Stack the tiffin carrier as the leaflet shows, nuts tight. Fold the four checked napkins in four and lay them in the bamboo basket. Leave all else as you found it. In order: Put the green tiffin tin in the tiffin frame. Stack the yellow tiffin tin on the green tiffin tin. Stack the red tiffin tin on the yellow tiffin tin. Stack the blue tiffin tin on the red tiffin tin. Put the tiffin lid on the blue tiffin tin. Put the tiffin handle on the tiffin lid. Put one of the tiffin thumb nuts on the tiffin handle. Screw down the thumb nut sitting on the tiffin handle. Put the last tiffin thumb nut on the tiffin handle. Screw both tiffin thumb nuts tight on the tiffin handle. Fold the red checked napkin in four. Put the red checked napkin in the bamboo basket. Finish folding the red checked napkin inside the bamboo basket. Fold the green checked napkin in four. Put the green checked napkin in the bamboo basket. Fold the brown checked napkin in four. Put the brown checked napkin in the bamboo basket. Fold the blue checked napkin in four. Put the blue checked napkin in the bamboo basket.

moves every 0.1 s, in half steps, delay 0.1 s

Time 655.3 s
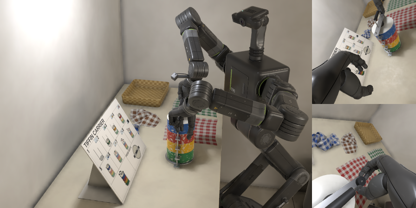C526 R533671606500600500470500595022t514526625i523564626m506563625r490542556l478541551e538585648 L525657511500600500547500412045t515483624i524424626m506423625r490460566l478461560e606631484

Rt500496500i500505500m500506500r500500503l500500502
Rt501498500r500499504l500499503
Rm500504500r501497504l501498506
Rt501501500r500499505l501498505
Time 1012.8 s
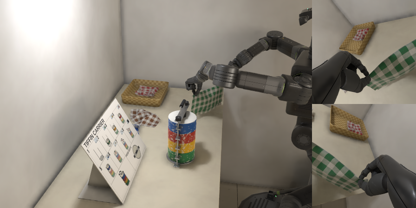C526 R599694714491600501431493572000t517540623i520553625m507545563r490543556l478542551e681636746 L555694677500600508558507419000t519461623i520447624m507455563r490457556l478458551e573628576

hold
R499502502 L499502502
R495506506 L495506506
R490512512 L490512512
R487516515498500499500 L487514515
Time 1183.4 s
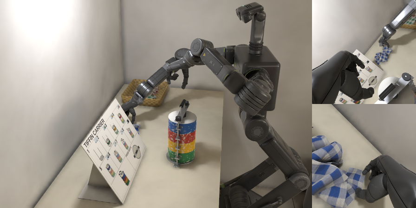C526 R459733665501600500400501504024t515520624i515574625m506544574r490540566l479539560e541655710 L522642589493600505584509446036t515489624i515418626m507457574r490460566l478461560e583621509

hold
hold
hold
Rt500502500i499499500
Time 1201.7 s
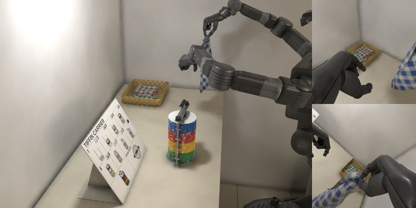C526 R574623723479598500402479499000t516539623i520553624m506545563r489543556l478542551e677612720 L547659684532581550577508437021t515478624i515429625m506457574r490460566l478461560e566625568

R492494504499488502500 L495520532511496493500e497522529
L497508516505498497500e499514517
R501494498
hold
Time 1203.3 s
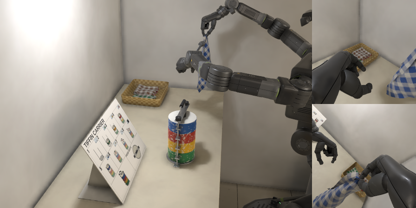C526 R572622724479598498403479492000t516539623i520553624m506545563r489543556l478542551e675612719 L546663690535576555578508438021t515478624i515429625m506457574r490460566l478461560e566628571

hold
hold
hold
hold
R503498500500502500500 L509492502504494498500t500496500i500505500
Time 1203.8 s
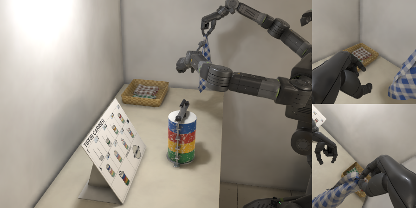C526 R572622724479598498403479492000t516539623i520553624m506545563r489543556l478542551e675612719 L546663690535576555578508438021t515478624i515429625m506457574r490460566l478461560e566628571

R503498500501504498500 L513486506508490496500
R504498498501506498500 L521480509512484495500i500505500
R503496497500506500500 L524478512516480493500t500497501i500504500m500499501
R503498497499508502500 L525476513519478492500t500497501
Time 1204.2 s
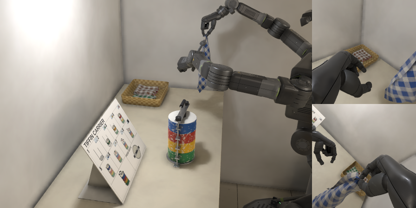C526 R572622724480598499402480494000t516539623i520553624m506545563r489543556l478542551e675612719 L548661691532572561583510445015t515475624i515433625m506457573r490460566l478461560e567625570

R503498500500508500500 L527476514520478491500t500497500
R503498500500510500500 L527476514519478490500t500495499i500506499r500500499
R501498498500510500500 L527476514519478490500t500498500i500501500r500499500
R503498497502508501500 L525476513519478492500r500499500
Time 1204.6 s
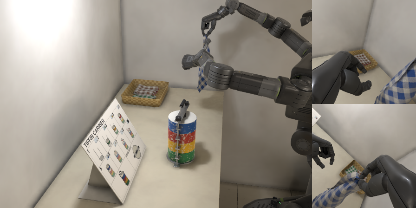C526 R572622724479598500402479500000t516539623i520553624m506545563r489543556l478542551e676611719 L552656695526562574591510460009t515470624i516437625m506456574r490460566l478461560e566627570

R503498497502508501500 L527474514519478492500r500500501e497528516
R503496497500508500500 L527474514520478491500e499522520
R501498498500508500500 L527474517520476491500
R503496497500508500500 L526474516520476491500
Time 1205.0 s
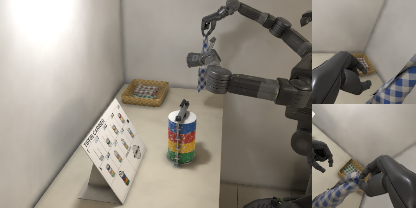C526 R572622724479598501402479506000t516539623i520553624m506545563r489543556l478542551e677610719 L557651698517550585596510475009t515471625i516436625m506456575r490460567l478461560e566632573

R503498497500508500500 L527478514518478491500r500500499
R501498498500508500500 L527476514518478491500
R501498498500508500500 L529474516519478492500
R503498497500510500500 L529476516520478491500e509528546
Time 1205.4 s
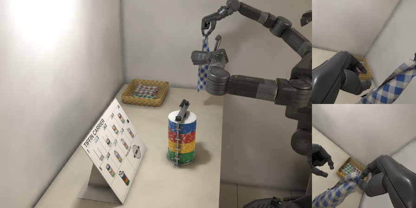C526 R572622724479598502403479511000t516539623i520553624m506545563r489543556l478542551e677610719 L561646702506538592599506491009t515470625i516436625m506456575r490460566l478461560e566636580

R503496497500510500500 L527476514519478492500e510536547
L521482512516482493500e510536539
R501498498500504500500 L516486508511488496500e509530530
L507490504505494497500
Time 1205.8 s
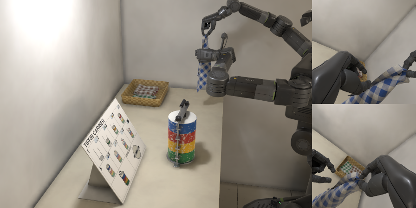C526 R572622724479598503404479516000t516539623i520553624m506545563r489543556l478542551e678609719 L566642705495527596600501505009t515470625i516436625m506456575r490460566l478461560e568642588

hold
hold
hold
hold
hold
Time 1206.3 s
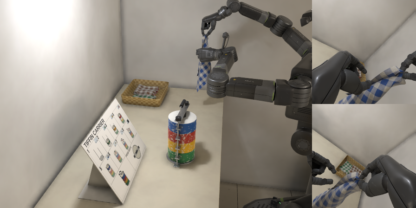C526 R572622724479598503404479517000t516539623i520553624m506545563r489543556l478542551e678609719 L566641705494526596600500506009t515470625i516436625m506456575r490460566l478461560e569643589

R501496496
hold
hold
R501498496
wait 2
L500498503e504510511
L501500511e506516515
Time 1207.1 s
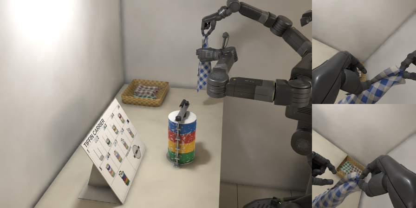C526 R572622724479598503404479517000t516539623i520553624m506545563r489543556l478542551e678609719 L566641705494526596600500506009t515470625i516436625m506456575r490460566l478461560e569643589

L499502520e509520523
L500500526e511518527
L500500528e513520531
L501500527e513520529
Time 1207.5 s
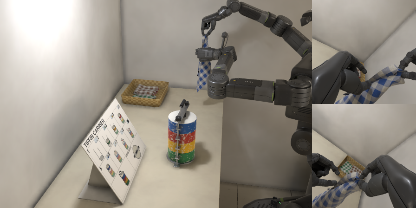C526 R572622724479598503404479517000t516539623i520553624m506545563r489543556l478542551e678609719 L566642710494526596600500506009t515470625i516436625m506456575r490460566l478461560e571647594

L500500526e514520530
L498498524e514516527
L499500520
L500498513
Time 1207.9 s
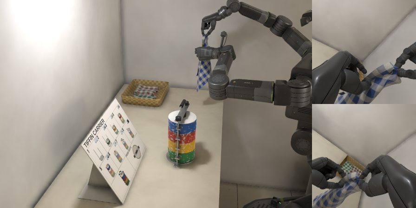C526 R572622724479598503404479517000t516539623i520553624m506545563r489543556l478542551e678609719 L565642716494526596600500506009t515470625i516436625m506456575r490460566l478461560e573650599

L501500506
hold
hold
hold
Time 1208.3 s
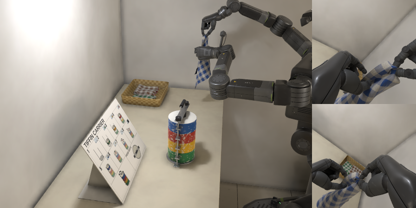C526 R572622724479598503404479517000t516539623i520553624m506545563r489543556l478542551e678609719 L565642717494526596600500506009t515470625i516436625m506456575r490460566l478461560e573650600

hold
L501496498
hold
hold
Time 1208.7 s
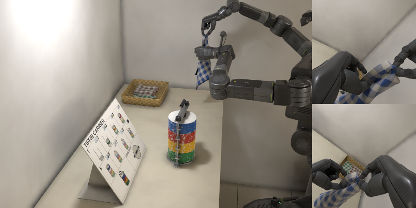C526 R572622724479598503404479517000t516539623i520553624m506545563r489543556l478542551e678609719 L565642717494526596600500506009t515470625i516436625m506456575r490460566l478461560e574650600

hold
hold
hold
hold
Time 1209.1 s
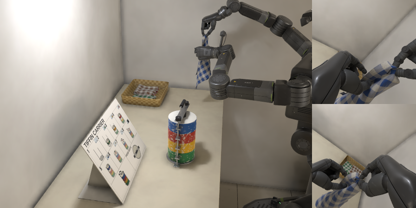C526 R572622724479598503404479517000t516539623i520553624m506545563r489543556l478542551e678609719 L565642717494526596600500506009t515470625i516436625m506456575r490460566l478461560e574650600

hold
hold
hold
hold
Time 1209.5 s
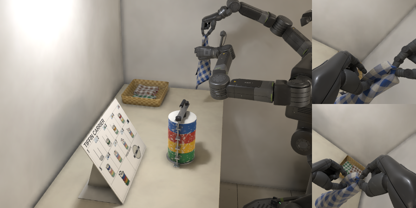C526 R572622724479598503404479517000t516539623i520553624m506545563r489543556l478542551e678609719 L565642717494526596600500506009t515470625i516436625m506456575r490460566l478461560e574650600

hold
hold
hold
hold
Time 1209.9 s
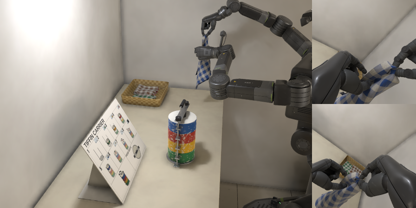C526 R572622724479598503404479517000t516539623i520553624m506545563r489543556l478542551e678609719 L565642717494526596600500506009t515470625i516436625m506456575r490460566l478461560e574650600

hold
L503500497
L503506497
L503512497
L501522498
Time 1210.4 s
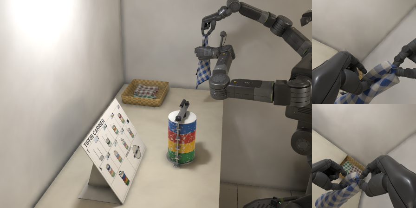C526 R572622724479598503404479517000t516539623i520553624m506545563r489543556l478542551e678609719 L565643717494526596600500506009t515470625i516436625m506456575r490460566l478461560e574651600

L501528498
L504532498
L504532498
L504532498
